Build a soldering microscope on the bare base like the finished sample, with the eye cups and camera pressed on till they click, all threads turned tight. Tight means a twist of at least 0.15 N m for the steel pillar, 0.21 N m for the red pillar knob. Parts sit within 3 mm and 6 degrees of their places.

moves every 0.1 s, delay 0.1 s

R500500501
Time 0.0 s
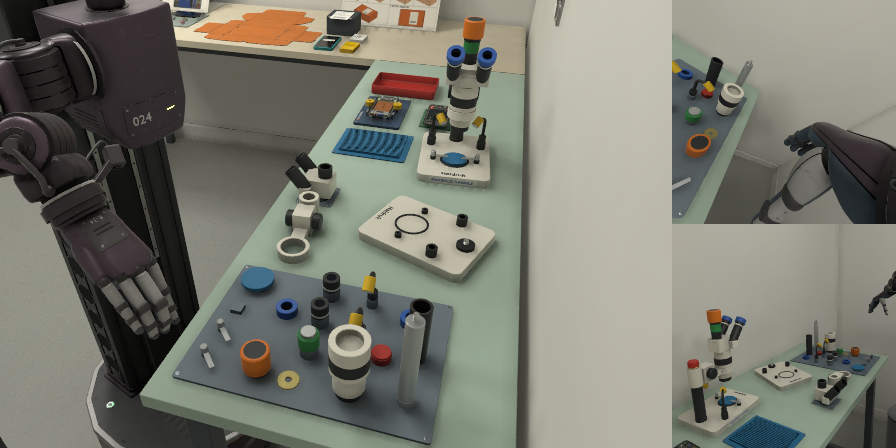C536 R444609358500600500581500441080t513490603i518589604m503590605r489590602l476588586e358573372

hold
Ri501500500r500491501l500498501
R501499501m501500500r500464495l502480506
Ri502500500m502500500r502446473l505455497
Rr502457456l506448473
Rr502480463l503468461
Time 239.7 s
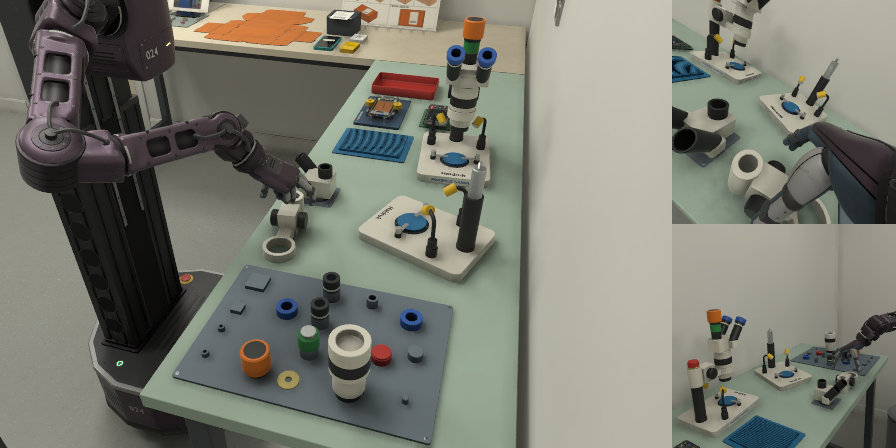C536 R476645469506596529598500481080t513490603i519588604m506589605r491534555l482533550e396595421

R500511501
R501515501
R501517501
R500517501
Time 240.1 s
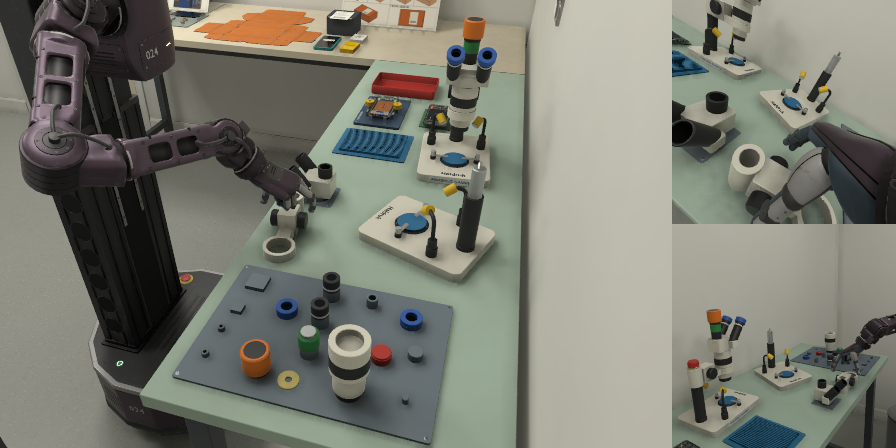C536 R476649468505596529598501480080t513490603i519588604m506589605r491534555l482533550e396597422

R499513500
R500508501
R500504501
hold
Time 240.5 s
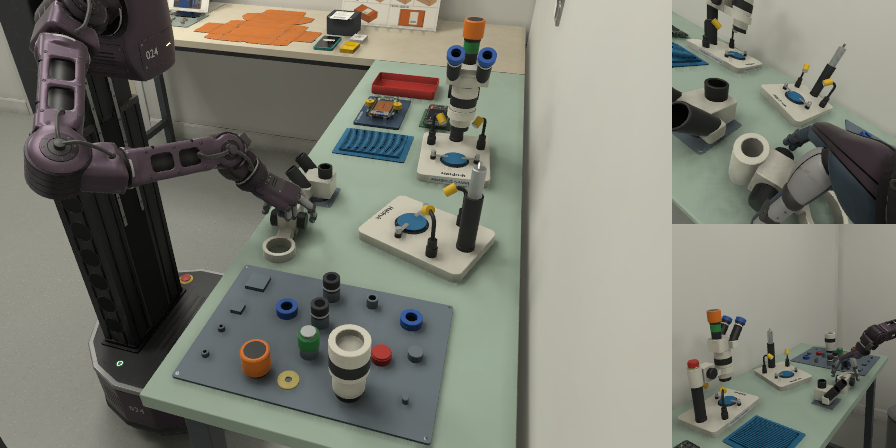C536 R476655468505596529598500481080t513490603i519588604m506589605r491534555l482533550e396600423

hold
Rt500504501i500494501m499495500
Ri500492501
Rt500506501m500495500
Rt500506500i501495500m500495500
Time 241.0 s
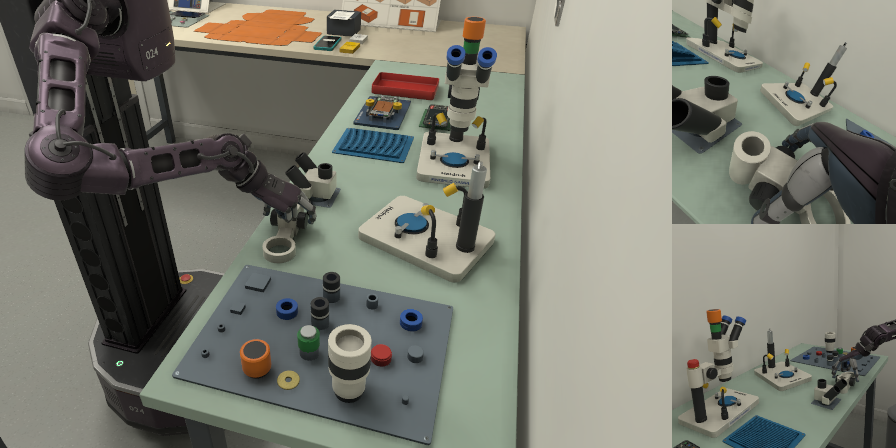C536 R476655468505596529598500480078t513493604i519583605m505585605r491534555l482533550e396600423

Ri501496500m500495500
Rt500504500i500501500m500495500
Rt500499500i500501500m500495500
Rt500507501i500496500m500497500
Rt500520501i499489501m500492500r500500498l500500498
Rt501532498i499484500m500486499l501500498
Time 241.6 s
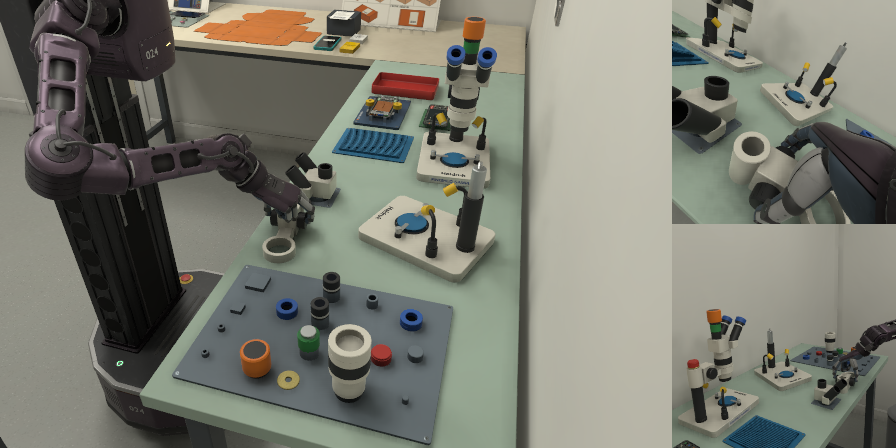C536 R476655468505596529598500480069t513498604i520579605m505580605r491534555l482533550e396600423

Rt502534497i499484500m500484498r500500497
Ri499483500l501501498
Rr500500498
Rr500500498l500500498
Rr500500498l500500498
R500499501
R500495501r500500498l500500498
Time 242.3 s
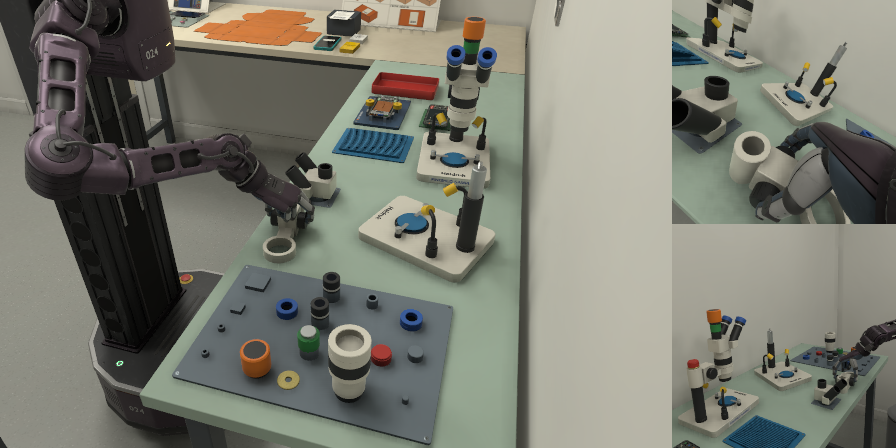C536 R476655468505596529598500480066t513500605i520579605m505579605r492534551l482533546e396600423

R500489501
R500475501500502500500
R499463501499504500500r500501498l500501499e502483492
R499451501499504500500
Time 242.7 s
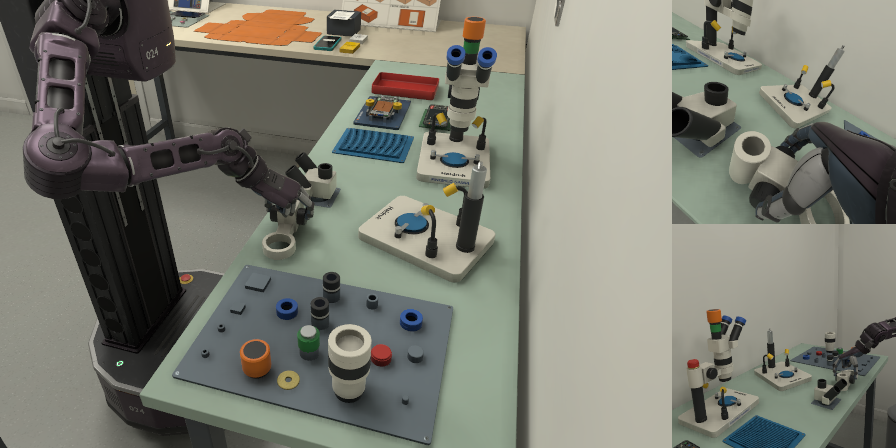C536 R476651468505596529598501479066t513500605i520579605m505579605r492534549l482533544e396599422

R500446501
R500449501500499500500
R500455501500496500500
R500468501500496500500
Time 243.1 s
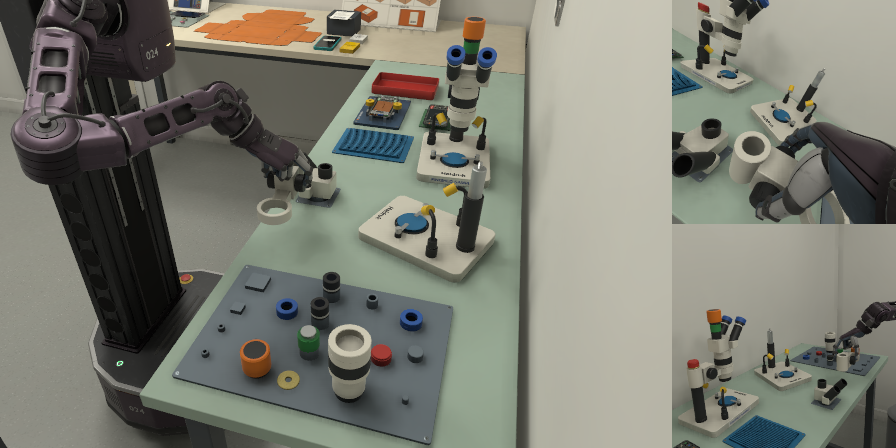C536 R476630468506596528597500476066t513500605i520579605m505579605r492534548l482534543e398590419

R500481501500497500500
R500491501
hold
hold
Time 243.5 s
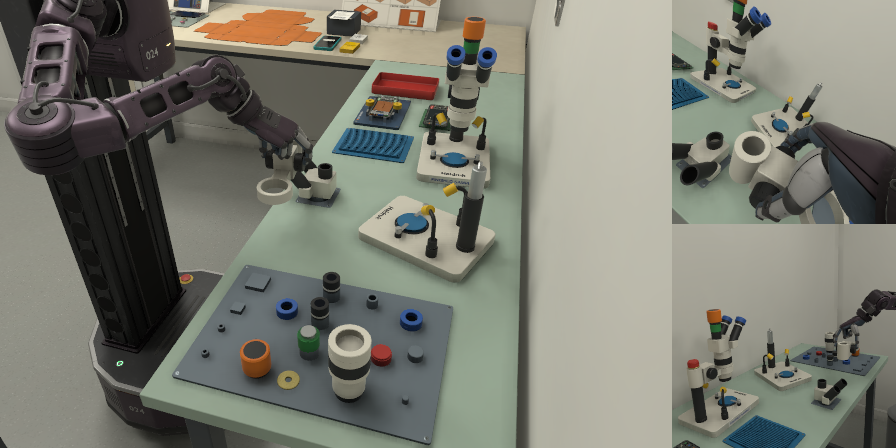C536 R476621468505596528598501481066t513500605i520579605m505579605r492534548l482534543e399586418

R500499502
hold
B504503506
B509510517
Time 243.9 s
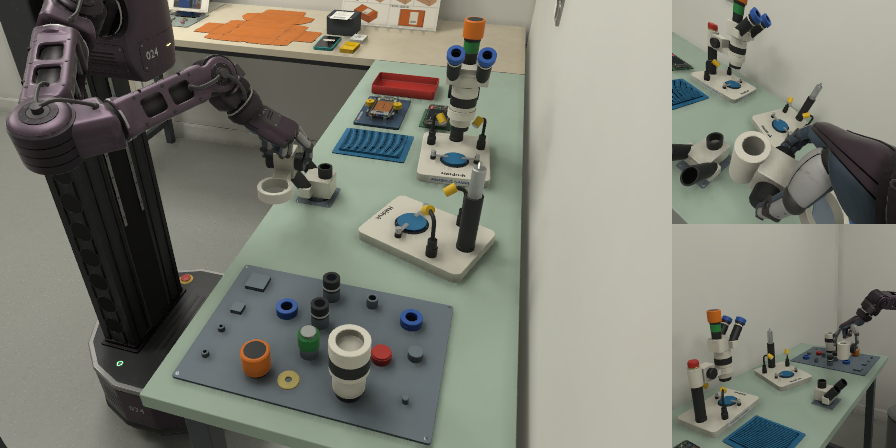C536 R477621468505596528598501481066t513500605i520579605m505579605r492534548l482534543e399586418

R502499502500500500500 B515517530
B521524542
B526529552
B530534560
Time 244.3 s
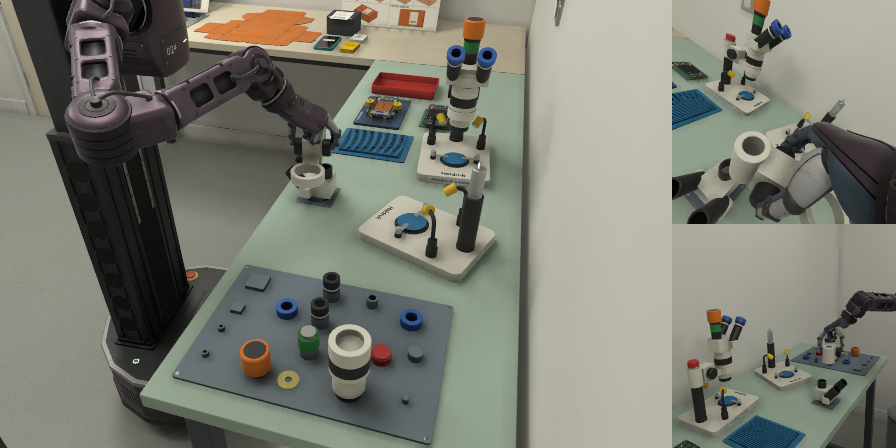C536 R492621485502596529600500491066t513500605i520579605m505579605r492534548l482534543e417586425

B533539567
B536542572
B537544576
B537544576
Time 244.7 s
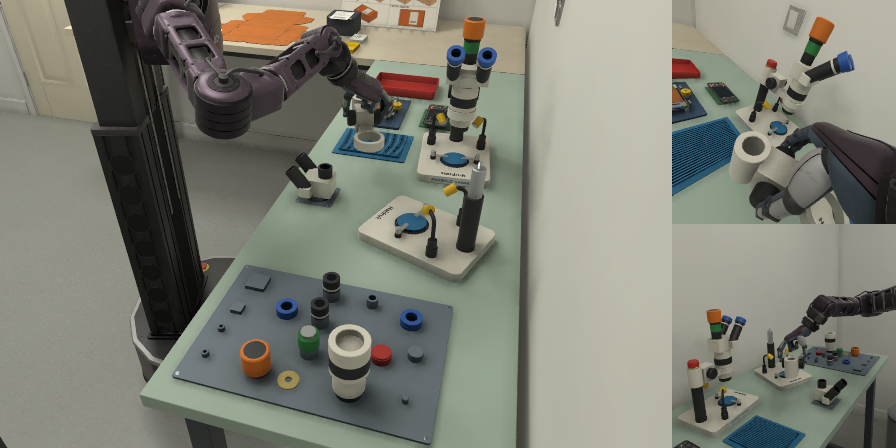C536 R519621522496596528599501512066t513500605i520579605m505579605r492534548l482534543e456586447

B536544575
B534541572
R497498500 B532538566
B529533558
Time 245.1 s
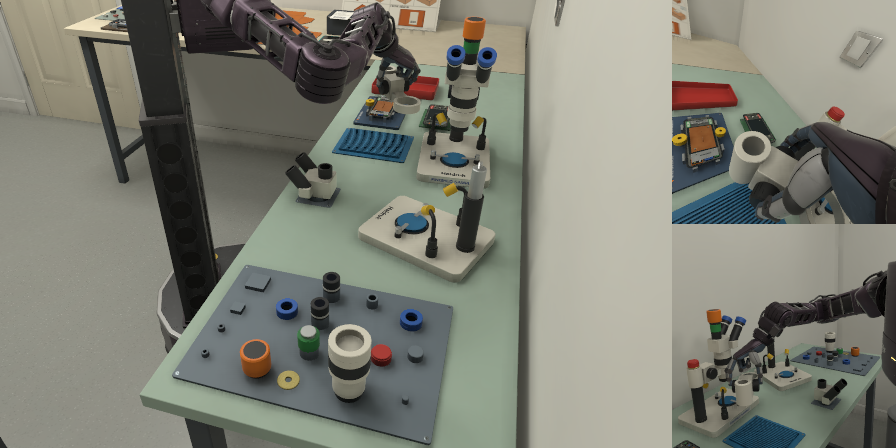C536 R538621569490596527594501534066t513500605i520579605m505579605r492534548l482534543e493586481

B525528550
B519522539
B514515527
B508508515
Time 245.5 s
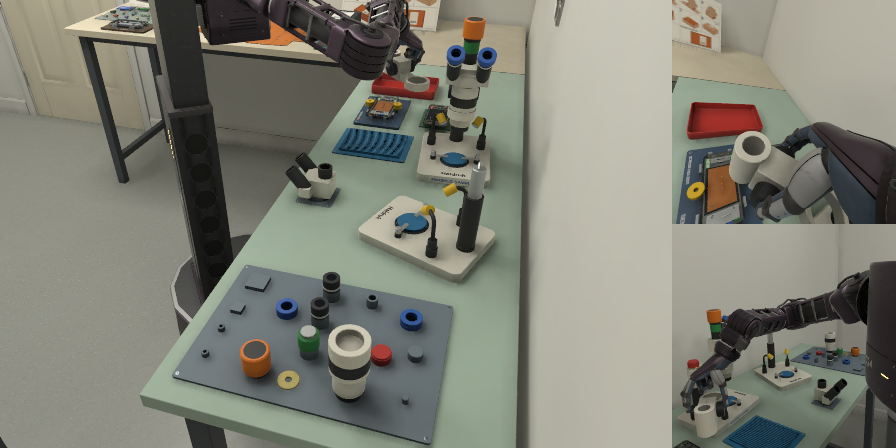C536 R544621599486596525589501547066t513500605i520579605m505579605r492534548l482534543e514586508

hold
hold
hold
hold
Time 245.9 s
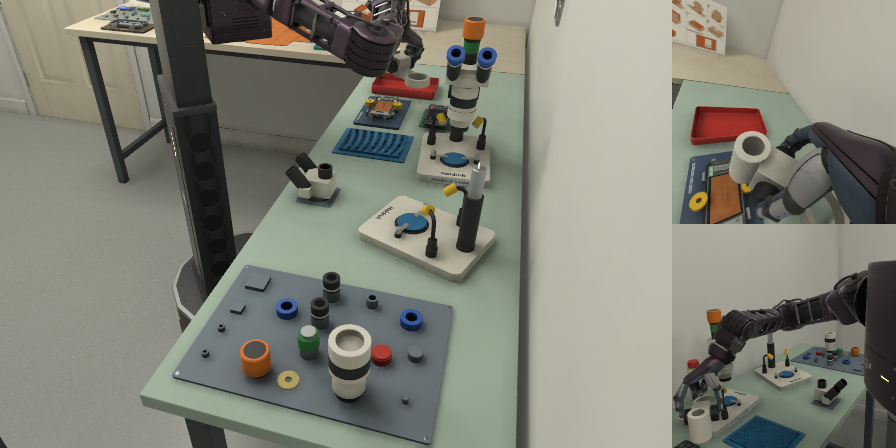C536 R545621601486596525588501548066t513500605i520579605m505579605r492534548l482534543e517586513

hold
R498505498500503500500
R497513492500506500500
R495523485500511500500
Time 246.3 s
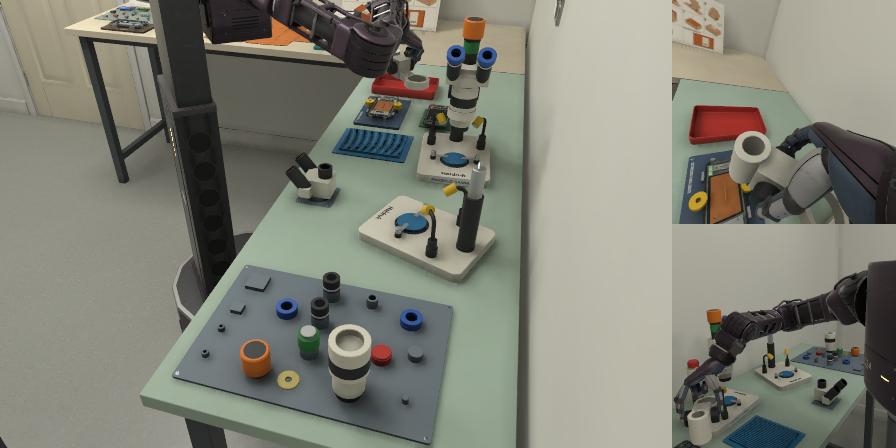C536 R544623601486596525589501545066t513500605i520579605m505579605r492534548l482534543e517586513

R494531480500515500500t503531497i499482500m499484498r500501499l500501499
R494534474500517500500
R494533468500518500500
R494529463500518499500
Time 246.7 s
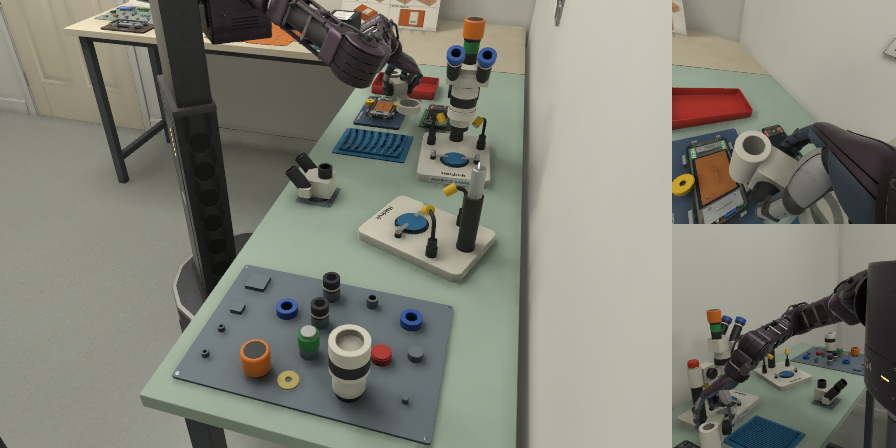C536 R543637591492596528597501525066t513500605i520579605m505579605r492535547l481535543e511590507

R495524459499519499500
R496517457499519500500
R497511455500519500500
R497504453500519500500
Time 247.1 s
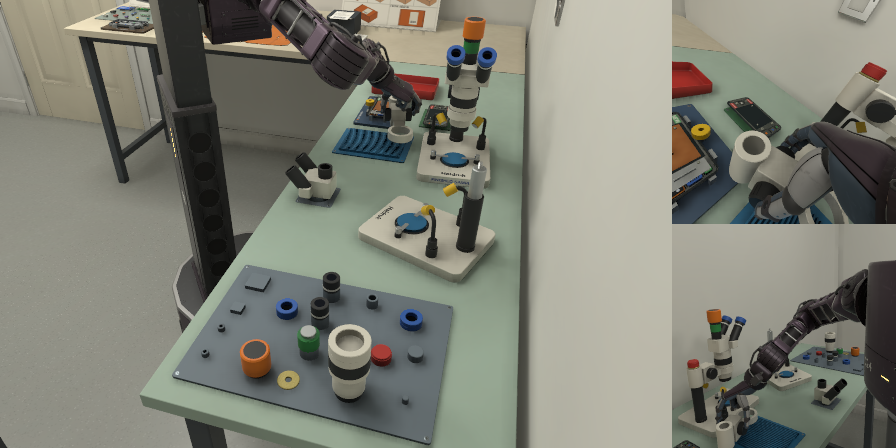C536 R542647573500596529600500497066t514500605i520579605m505579605r492535547l481535542e502587499

R498498452500519500500
R499493452499519500500
R499489453499519500500
R500484454500518500500t501531497m500484499r500501500
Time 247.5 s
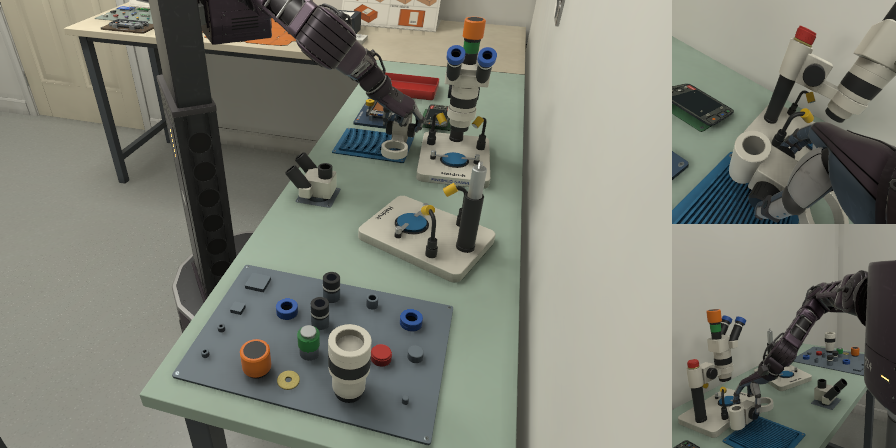C536 R542646552509596528595500470066t514500605i520579605m505579605r492535547l481535542e496574492

R500481456500518500500
R500478457499519500500
R500476458499519501500e482467497
R501474459500519500500e480468498
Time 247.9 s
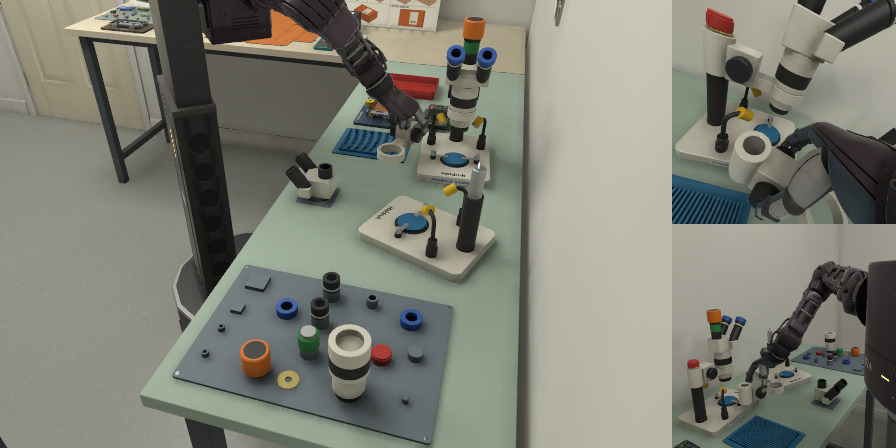C536 R542638533516596524584500445066t513500605i520579605m505579605r492536547l481535542e490557489

R502473460500519500500e481469500
R502472461500519500500e483469503
R502470462500518500500e484470505
R502469462499518500500e485473506
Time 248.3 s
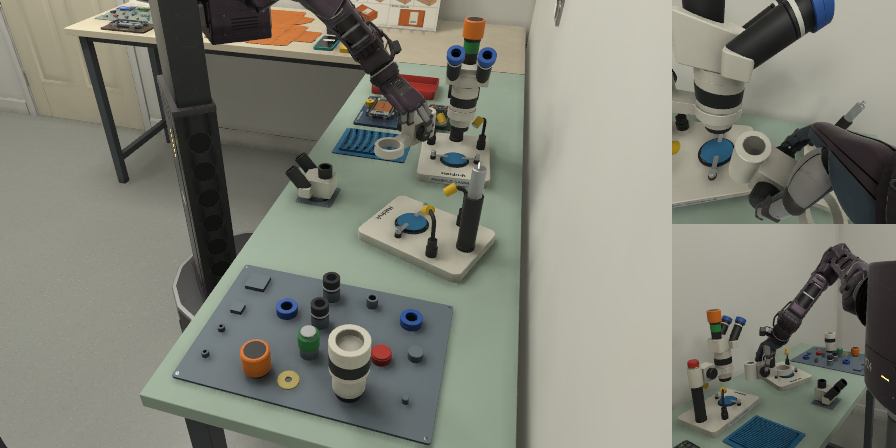C536 R544627515522596520565501424066t513500605i520579605m505579605r492536547l481535542e482544489

R503469464499518500500e486476506
R503468464499519500500e488478507
R503467465500519500500e490479508
R503467466500519500500e492481508
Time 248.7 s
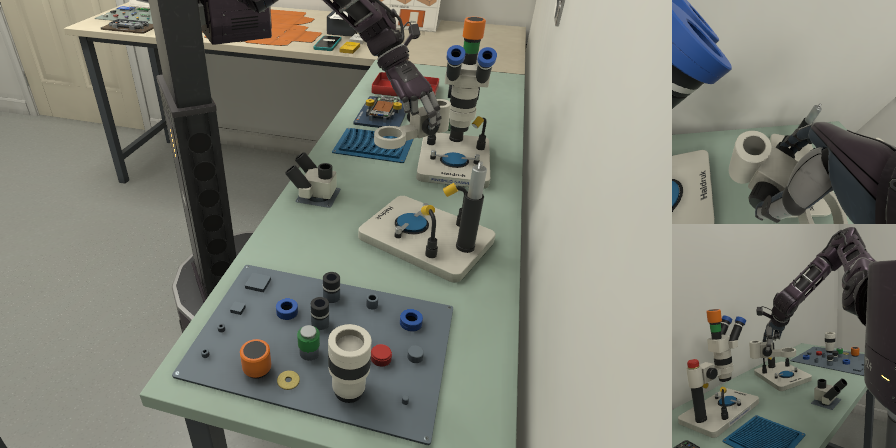C536 R545614499526596513542500409066t513500605i520579605m505579606r492536547l481535542e476533491

R503467465499519500500t500531497m500484498e494484508
R503466466499518500500e497487507
R504466467500518500500e499489506
R505466467500519500500
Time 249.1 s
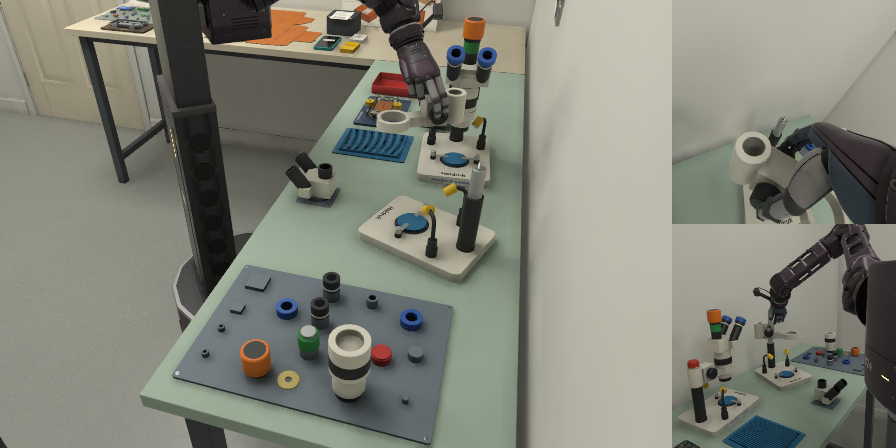C536 R547600484529596505516501401066t512500605i520579605m505579605r492536547l481535542e473525495

R505467466499519500500
R505469465499518500500
R506472464499518500500
R506483465500519500500t503532497e520505503
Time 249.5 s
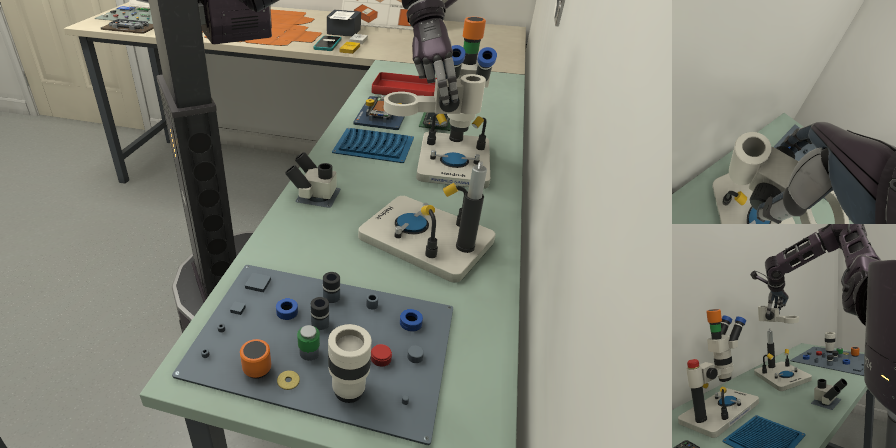C536 R550587468529596497488501401066t511500605i520579605m505579605r492536547l481535542e474523496

R507496468499519500500e528506505
R506513477499518499500e531509505
R505526485499517499500e532513505
R502531493499515500500e527517502
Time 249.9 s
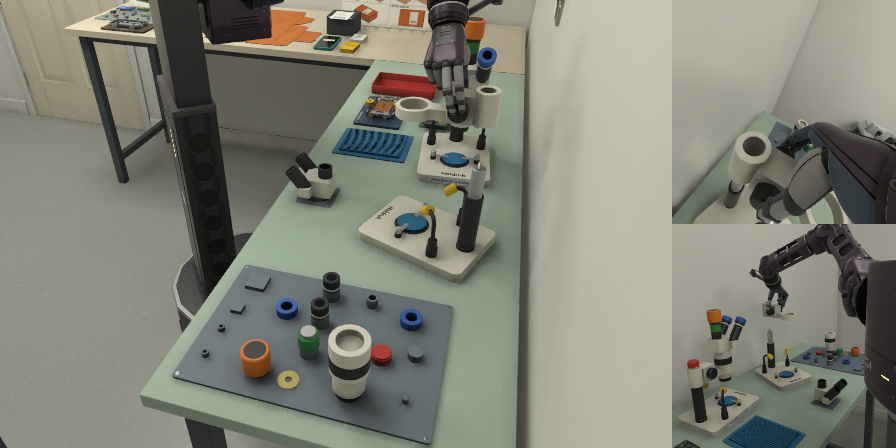C536 R553589456527596490461501408066t512500605i520579605m505579605r492536547l481535542e485525498

R500528498499512500500e520519499
R499520500499508500500t504532497e514516498
R499512501500505499500e508511498
R498504502500503499500
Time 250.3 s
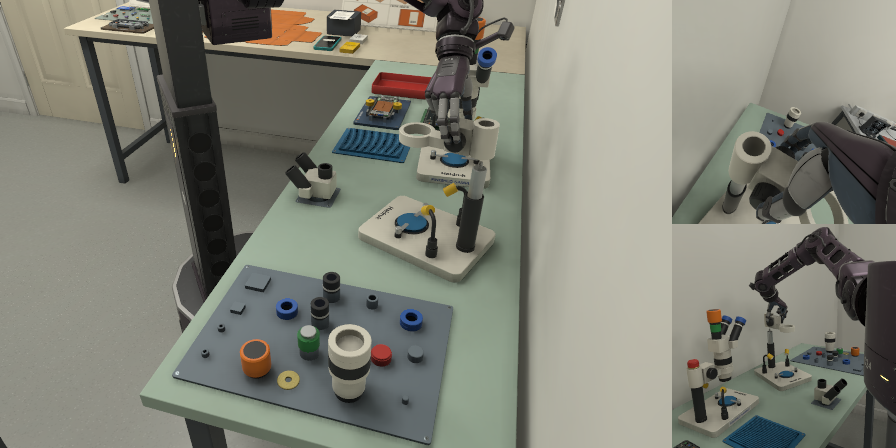C536 R553601454525596485447500415066t512500605i520579605m505579605r492536547l481535542e494532499

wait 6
R499497502
hold
hold
R499497501
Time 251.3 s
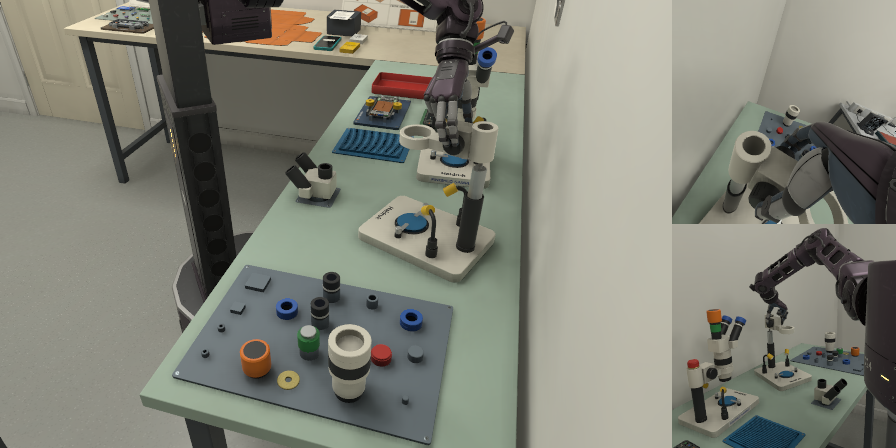C536 R553601454525596485446501416066t513500605i520579605m505579605r492536547l481535542e494533499

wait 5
Rt501532497
hold
hold
R499502501500500502500
R500506500501499503500e508505502
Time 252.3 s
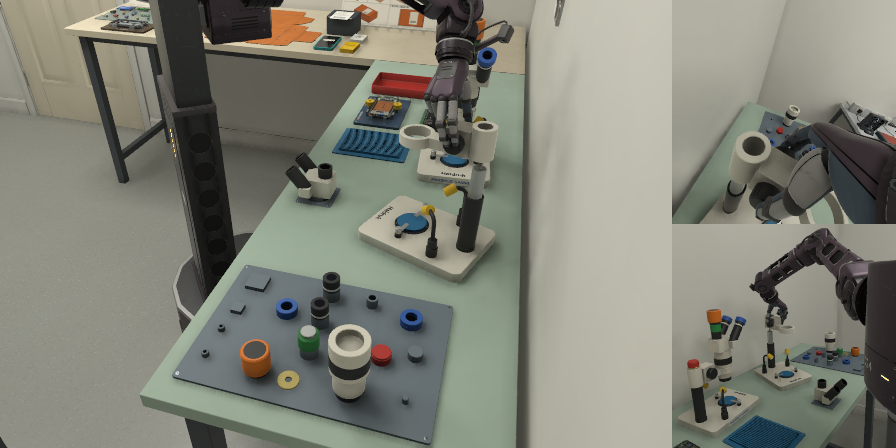C536 R553601454525596485446501416066t512500605i520579605m505579605r492536547l481535542e494533499

R501508500501499503500e510505503
R501506500501500502500e509505503
hold
R499499501
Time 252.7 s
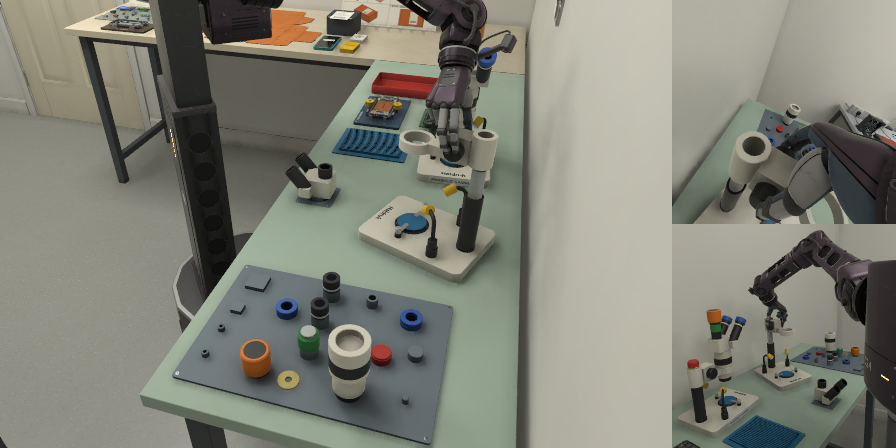C536 R554605453521597486446500416066t512500605i520579605m505579605r492536547l481535542e498535500

hold
hold
hold
R499499502
R499500503
